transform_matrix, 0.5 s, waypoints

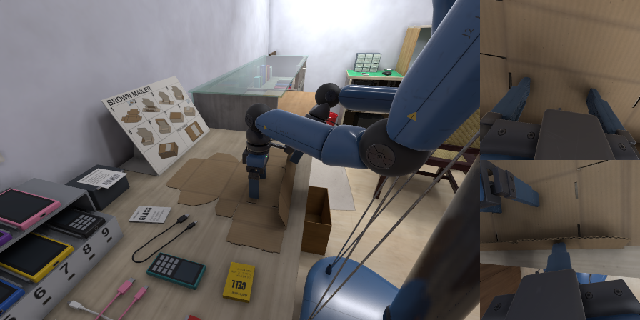R 349 -103 878, 31 30 -90, 18 -95 -26, 0. L 441 18 835, 1 0 -100, 9 -100 0, 94. Base. Camera 266 567 1266, 34 -79 -51, -93 -37 -3
right matrix: 0.933 0.176 0.315 0.349 0.078 -0.950 0.302 -0.103 0.352 -0.257 -0.900 0.878; gripper: 0.000
left matrix: 0.996 0.088 0.007 0.441 0.088 -0.996 0.000 0.018 0.007 0.001 -1.000 0.835; gripper: 0.094
base: 0.000 0.000 0.000

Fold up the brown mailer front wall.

right matrix: 0.971 0.128 0.202 0.382 0.075 -0.966 0.248 -0.102 0.227 -0.226 -0.947 0.856
left matrix: 0.996 0.085 0.001 0.438 0.085 -0.996 0.003 0.019 0.001 -0.003 -1.000 0.827
